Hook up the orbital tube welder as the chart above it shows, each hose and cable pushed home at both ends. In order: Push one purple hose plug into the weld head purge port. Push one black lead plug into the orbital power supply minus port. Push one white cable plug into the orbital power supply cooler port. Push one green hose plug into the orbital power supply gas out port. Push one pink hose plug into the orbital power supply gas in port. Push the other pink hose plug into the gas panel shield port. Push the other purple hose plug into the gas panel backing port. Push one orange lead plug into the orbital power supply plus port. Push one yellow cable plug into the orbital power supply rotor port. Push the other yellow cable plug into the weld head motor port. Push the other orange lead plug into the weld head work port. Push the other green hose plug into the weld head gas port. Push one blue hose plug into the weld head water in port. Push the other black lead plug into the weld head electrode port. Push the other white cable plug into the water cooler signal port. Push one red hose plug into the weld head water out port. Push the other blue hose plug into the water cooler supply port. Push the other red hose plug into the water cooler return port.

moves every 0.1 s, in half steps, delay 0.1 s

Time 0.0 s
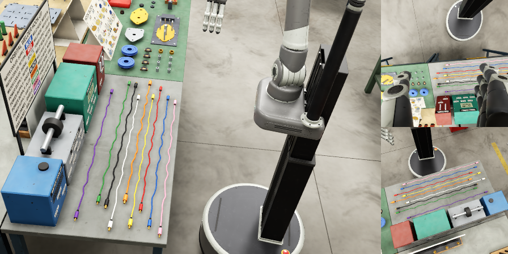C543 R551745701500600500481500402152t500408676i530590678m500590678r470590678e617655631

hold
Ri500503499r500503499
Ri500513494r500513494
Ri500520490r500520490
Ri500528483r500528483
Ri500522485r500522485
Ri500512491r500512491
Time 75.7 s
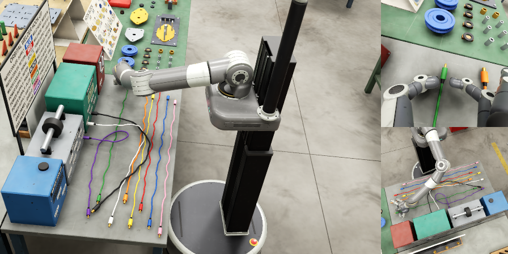C543 R447871732505575566599486508019t500477658i530624657m500519660r470625657e477774605

R500518508t500504499m500495500
R500512502t500504499m500495500
R500508498t500503500m500495500
Rt500499500m500498499
Rt500507497i500496503m500487493r500497503
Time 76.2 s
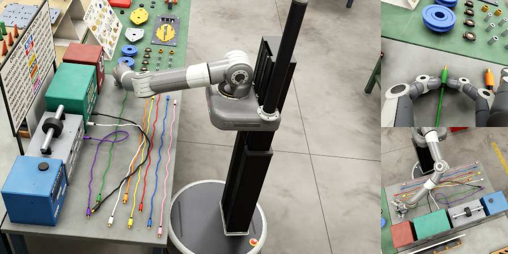C543 R447874734506574567599486507009t500481657i530624657m500513661r470625657e478777607

Rt500513493i500493506m500477485r500493506
Rt500517491i500492506m500473481r500491508
Ri500492506r500492507
Ri500492506r500492506
Rt500517490i500492505m500472480r500491507
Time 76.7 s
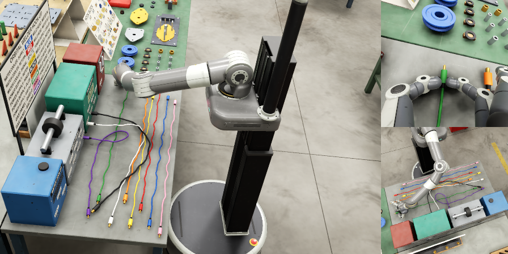C543 R447874734506574566599486507007t500482657i530616664m500512660r470620661e478777607

Ri500492505r500490508
Rt500517490i500492505r500491507
Ri500492505
Ri500492505r500492506
R498508500500500504500i500492504m500471480
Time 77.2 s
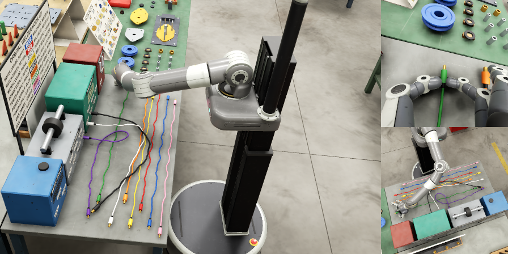C543 R448874733507575566599484507007t500482657i530604672m500512661r470616664e478778607

hold
hold
Rt500518490i500514492m500471479r500509492
Ri500516491r500512489
Ri500516490r500513488
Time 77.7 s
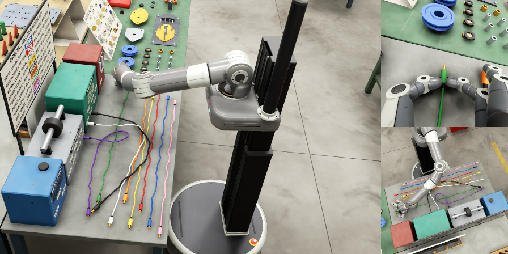C543 R448874734507575566599484507007t500482657i530599674m500512661r470617664e478778607

Ri500515489r500502498
Ri500514489r500495505
Rr500495505
Ri500506495r500496504
Rr500501499
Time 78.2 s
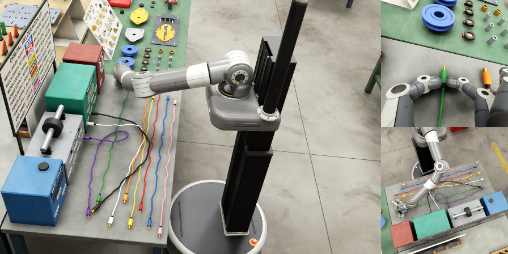C543 R448874734506574566599486507007t500482658i530623658m500513661r470623659e478777607

hold
hold
hold
R500492500
R500472500
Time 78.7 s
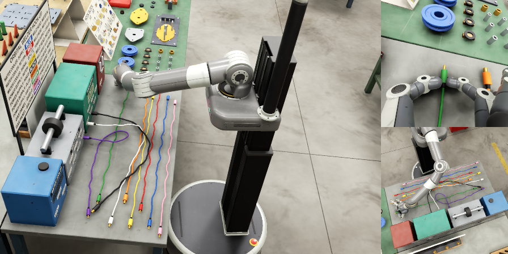C543 R448874734506574566599486507007t500482658i530626656m500513661r470624658e478777607

R502436496
R506408490500498500500
R510396482502492500500
R512402476504486498500
R512424474508484498500e498418460
